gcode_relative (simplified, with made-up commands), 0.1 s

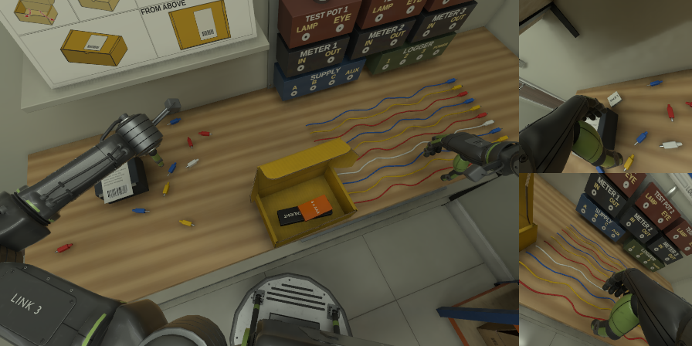R 522 -248 922, 0 -1 -100, 90 44 -1, 57, tips 15 10 124, 21 83 125, 4 83 125, -12 84 122, -28 86 109. L 414 507 931, 0 0 -100, -40 -92 0, 78, tips 15 0 125, 21 -94 125, 4 -93 125, -12 -94 122, -28 -95 107. Base. Camera 130 141 1539, 42 9 -90, 18 -98 -1

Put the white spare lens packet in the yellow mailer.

T1 G91 G1 X-0.6 Y-0.1 Z0.3 A0.0 B0.0 C0.0 S57.2
T2 G91 G1 X18.4 Y-0.2 Z-9.1 A0.0 B0.0 C0.0 S78.8
